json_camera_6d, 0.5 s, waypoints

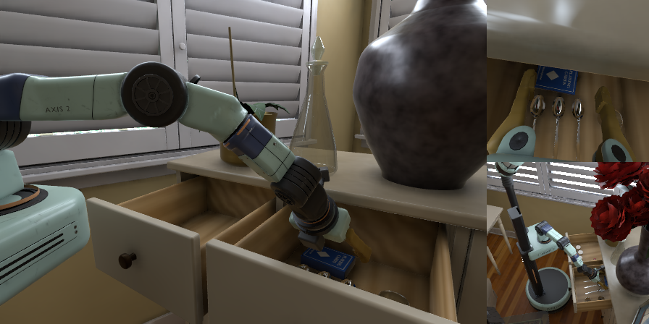R 170 153 526, 45 57 69, 77 14 -62, 100. Camera 330, 0 -97 -23
{"arm": {"position": [0.170, 0.153, 0.526], "rotation": [0.448, -0.811, 0.375, 0.774, 0.142, -0.617], "gripper": 0.100}}

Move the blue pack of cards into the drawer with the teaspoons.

{"arm": {"position": [0.132, 0.074, 0.458], "rotation": [0.464, -0.732, 0.498, 0.796, 0.098, -0.597], "gripper": 0.100}}
